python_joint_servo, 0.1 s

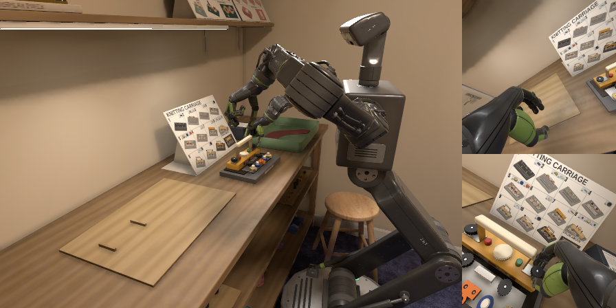R joints 82 69 -93 126 47 -60 80, 455 -229 79, 3 21 -98, 99 -12 1, 19, tips 14 31 124, 24 64 125, 6 65 125, -10 40 60, -21 40 54. L joints 137 57 -104 128 92 -82 70, 393 191 304, -1 0 -100, -100 1 1, 31, tips 15 -23 124, 24 -69 125, 6 -70 125, -10 -40 66, -21 -39 60. Torso joints 369. Base. Camera 149 1107 574, 28 -89 -37, -96 -29 -1
right.servo_j([1.425, 1.198, -1.628, 2.201, 0.827, -1.044, 1.400])
right.gripper.move(0.019)
right.move_thumb(0.014, 0.031, 0.124)
right.move_index(0.024, 0.064, 0.125)
right.move_middle(0.006, 0.065, 0.125)
right.move_ring(-0.010, 0.040, 0.060)
right.move_little(-0.021, 0.040, 0.054)
left.servo_j([2.395, 0.989, -1.821, 2.232, 1.598, -1.429, 1.222])
left.gripper.move(0.031)
left.move_thumb(0.015, -0.023, 0.124)
left.move_index(0.024, -0.069, 0.125)
left.move_middle(0.006, -0.070, 0.125)
left.move_ring(-0.010, -0.040, 0.066)
left.move_little(-0.021, -0.039, 0.060)
torso.move(0.369)
base.move(0.000, 0.000, 0.000)

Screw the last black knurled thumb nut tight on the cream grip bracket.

right.servo_j([1.427, 1.060, -1.635, 2.245, 0.710, -1.417, 1.903])
right.gripper.move(0.005)
right.move_thumb(0.017, 0.038, 0.122)
right.move_index(0.023, 0.060, 0.124)
right.move_middle(0.006, 0.060, 0.123)
right.move_ring(-0.010, 0.041, 0.058)
right.move_little(-0.021, 0.041, 0.052)
left.servo_j([2.396, 0.989, -1.820, 2.230, 1.599, -1.430, 1.220])
left.move_middle(0.006, -0.070, 0.124)
